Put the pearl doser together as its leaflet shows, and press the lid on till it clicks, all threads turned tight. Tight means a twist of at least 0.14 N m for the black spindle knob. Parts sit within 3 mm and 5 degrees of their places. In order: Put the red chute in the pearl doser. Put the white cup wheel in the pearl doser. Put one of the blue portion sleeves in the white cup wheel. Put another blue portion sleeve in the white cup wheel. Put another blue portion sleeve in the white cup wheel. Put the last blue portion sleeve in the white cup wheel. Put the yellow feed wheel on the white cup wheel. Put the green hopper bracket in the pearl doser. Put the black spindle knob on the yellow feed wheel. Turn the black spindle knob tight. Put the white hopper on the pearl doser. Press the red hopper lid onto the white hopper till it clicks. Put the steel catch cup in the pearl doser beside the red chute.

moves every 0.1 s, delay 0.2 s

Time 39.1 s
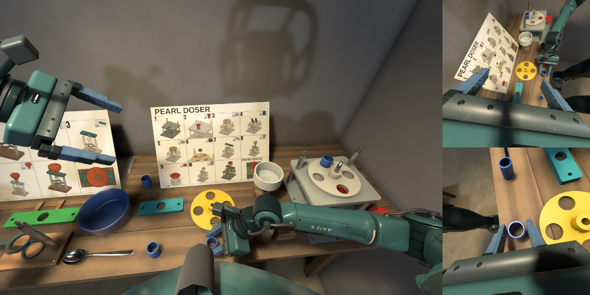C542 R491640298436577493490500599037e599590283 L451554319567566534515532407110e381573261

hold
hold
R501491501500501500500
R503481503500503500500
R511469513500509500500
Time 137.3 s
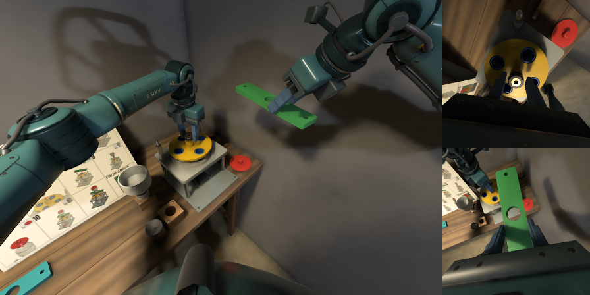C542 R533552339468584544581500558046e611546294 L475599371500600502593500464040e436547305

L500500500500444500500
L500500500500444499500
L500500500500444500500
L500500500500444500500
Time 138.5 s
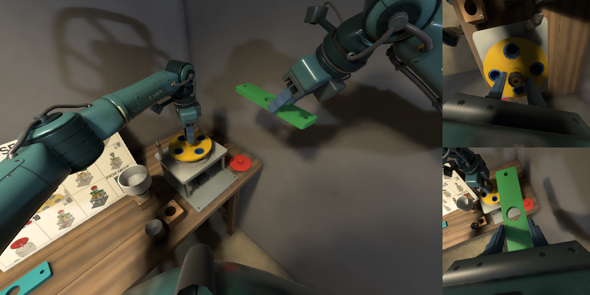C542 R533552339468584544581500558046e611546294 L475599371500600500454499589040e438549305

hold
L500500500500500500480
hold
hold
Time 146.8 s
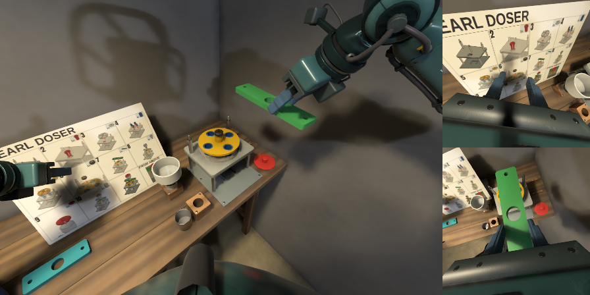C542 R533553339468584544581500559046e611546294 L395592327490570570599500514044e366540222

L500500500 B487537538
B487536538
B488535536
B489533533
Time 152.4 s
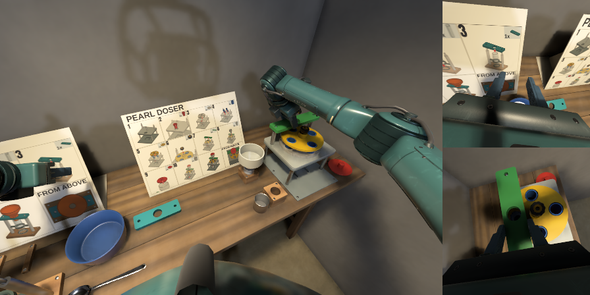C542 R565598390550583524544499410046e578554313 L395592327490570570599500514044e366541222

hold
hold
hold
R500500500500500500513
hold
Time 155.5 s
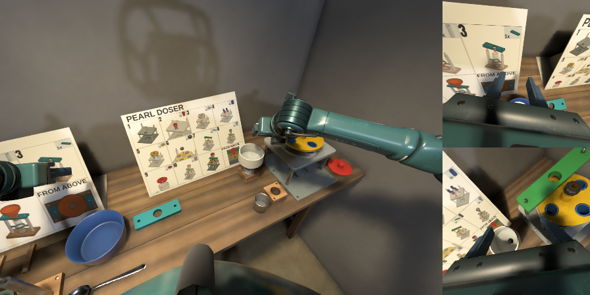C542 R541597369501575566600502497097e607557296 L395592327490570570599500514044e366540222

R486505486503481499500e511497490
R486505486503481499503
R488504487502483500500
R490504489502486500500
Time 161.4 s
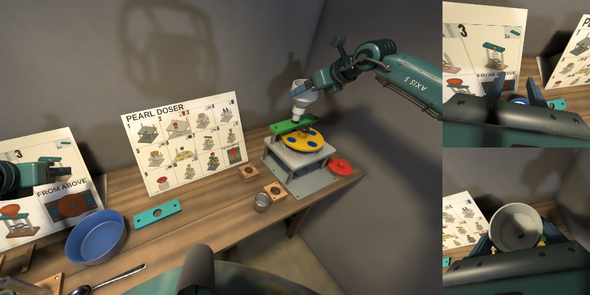C542 R570571395470571564590500543089e615545291 L395591327490570570599500514044e366540222

R500511500
R500509500
R500509500
R500510500
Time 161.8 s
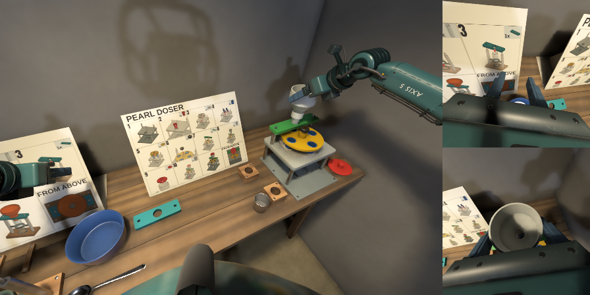C542 R570576395470571563590499544089e615545291 L395592327490570570599500514044e366540222

R500510500
R500509500
R500507499
R500504499
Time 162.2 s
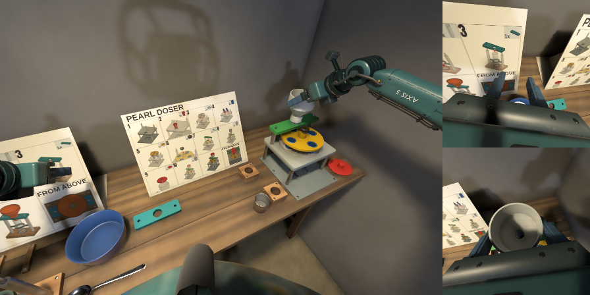C542 R570580395470571563590499543089e615547291 L395592327490570570599500514044e366540222

hold
hold
R500500500500500500513
hold
hold
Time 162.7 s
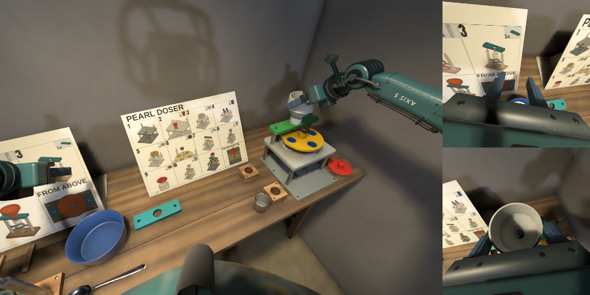C542 R570581395470571563590499543089e615548290 L395592327490570570599500514044e366540222

hold
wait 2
R502493497
R504484493
R506473488
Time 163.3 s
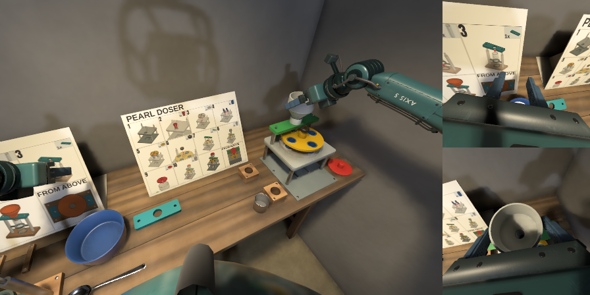C542 R570581395470571563590499543102e615548290 L395592327490570570599500514044e366540222

R510468484500501501495
R522471482500502501500
R537479482500503500493
R548487483501503500500
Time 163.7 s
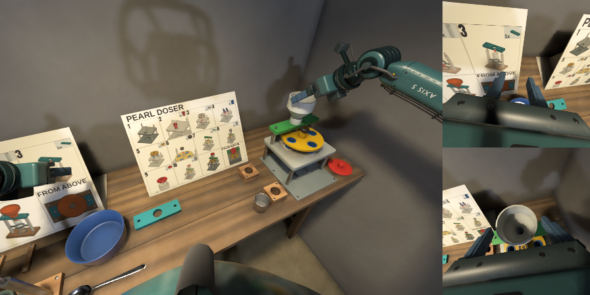C542 R572571390470571564590499543097e618545287 L395592327490570570599500514044e366540222

R551496483501504500492
R549512484501505501500
R544527487501505501494
R537541489501505500500
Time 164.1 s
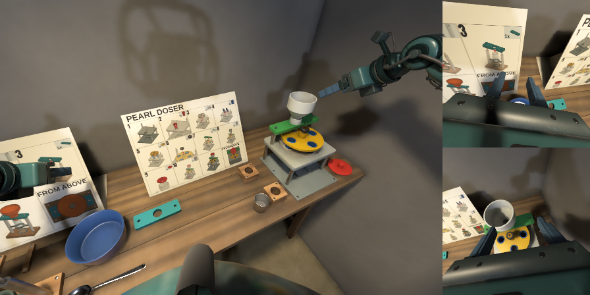C542 R590565383473570566592499538082e626543276 L395592327490570570599500514044e366540222

R530547491501505500493
R524551492501504500500
R522551494501504500494
R521553494501505500500
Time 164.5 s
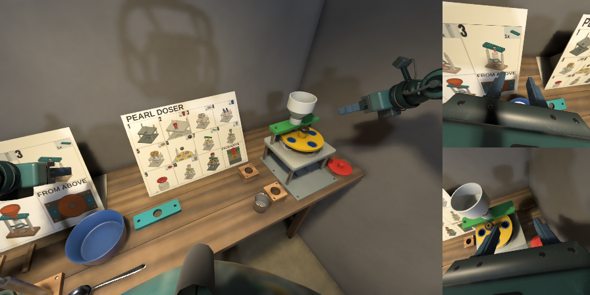C542 R606581378477569569595500532069e630545266 L395592327490570570599500514044e366540222

R521552494501505501493
R521552493501504501500
R520552494501504500495
R520552494500505500500
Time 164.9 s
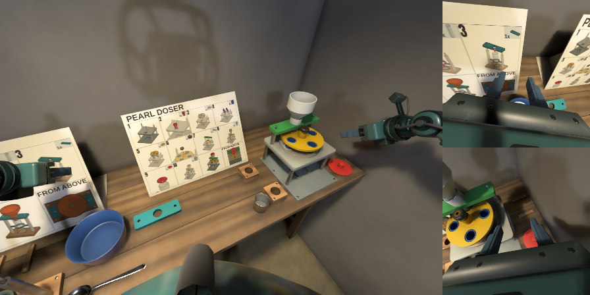C542 R615602375481568571597500526056e631548263 L395592327490570570599500514044e366540222

R519548494501504500497
R516536495501503500500e496512506
R510524496
R505510499500501499500
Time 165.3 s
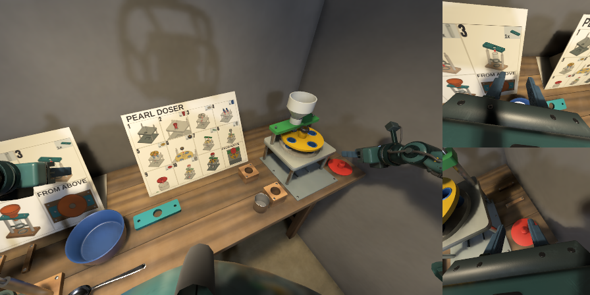C542 R623624373485567573598501520048e629554264 L395592327490570570599500514044e366540222

hold
R500500501500501500500
hold
hold
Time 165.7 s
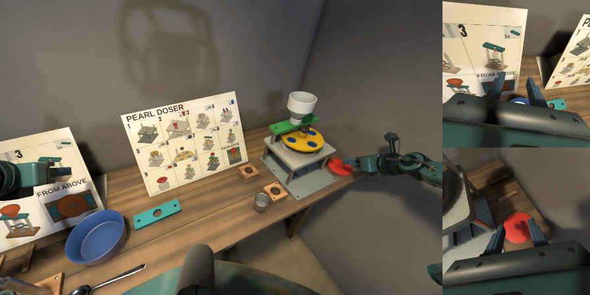C542 R626630372486567573598500518048e629556266 L395592327490570570599500514044e366540222

R499504502500499500497
R498510505500499500493
R497516508
R497519510
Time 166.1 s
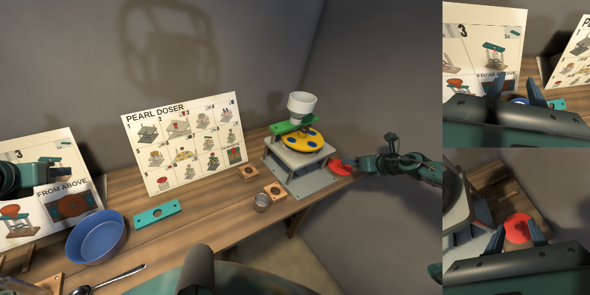C542 R626631372486567573598500518045e628557266 L395592327490570570599500514044e366540222

R498518510
R498516508500500499495
R499513506
R499511504
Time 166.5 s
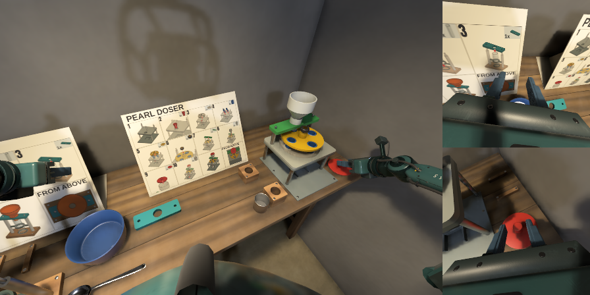C542 R624638376486567573598501519041e625563271 L395592327490570570599500514044e366540222

R500506503
R500502501
hold
R500500500500500500474
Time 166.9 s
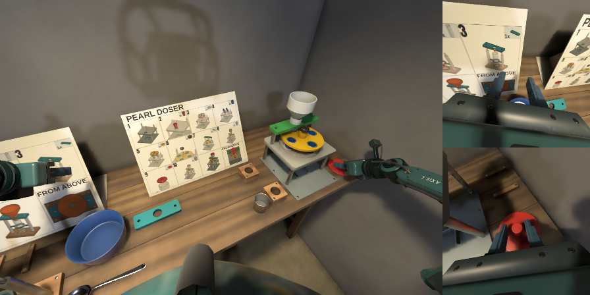C542 R624642378486567573598500519036e622568273 L395592327490570570599500514044e366540222

R500500500
hold
hold
hold
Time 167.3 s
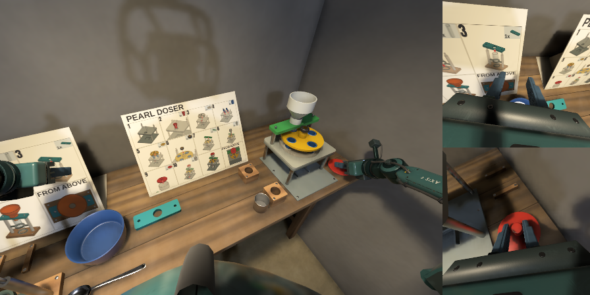C542 R624642378486567573598500519022e622568273 L395592327490570570599500514044e366540222

hold
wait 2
R500491500
R499480502
R497465507
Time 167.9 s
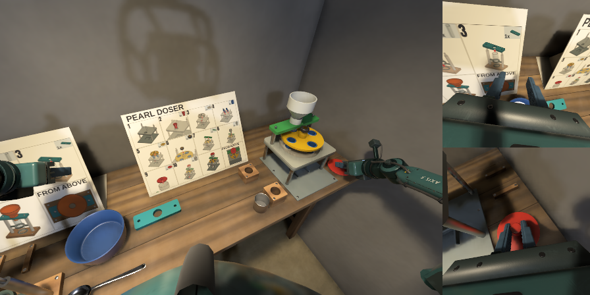C542 R624642378486567573598500519020e622568273 L395592327490570570599500514044e366540222

R495454511500500501500
R494446514
R494444514
R494444515
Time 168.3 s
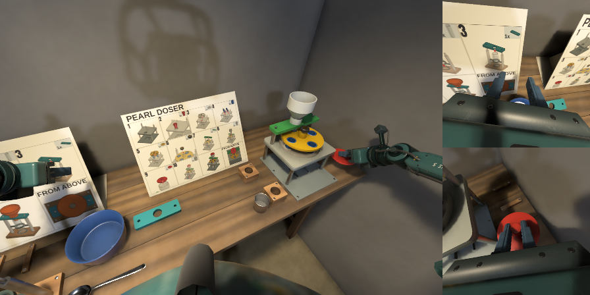C542 R623626381486567573598500518020e625559273 L395592327490570570599500514044e366540222

R494444515
R493444515
R493444515
R491445515
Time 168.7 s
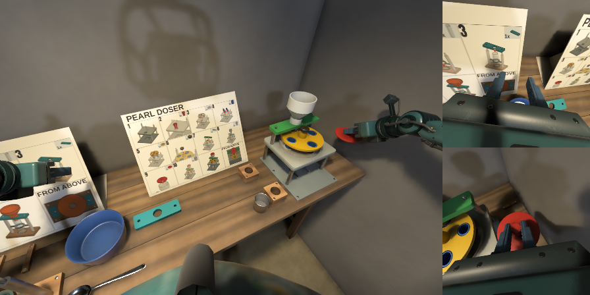C542 R620603388487567573598500518020e626550273 L395592327490570570599500514044e366540222

R489446514
R481448512500500501500
R471453508
R459464503
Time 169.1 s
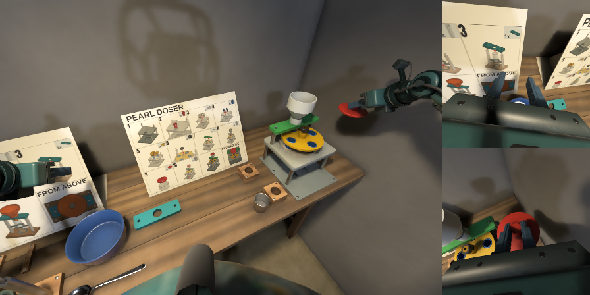C542 R616580394487567573598500518020e625545277 L395592327490570570599500514044e366540222

R451475498e496490505
R446487493500499500500e497491505
R444495490e497495505
R444500489e495498508
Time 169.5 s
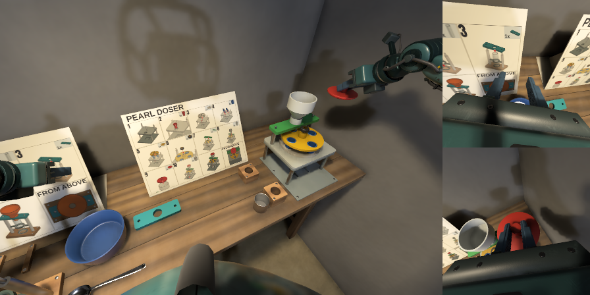C542 R599566394487567573598500518020e623540281 L395592327490570570599500514044e366540222

R447500490e493497510
R459500492
R473499495
R487500497
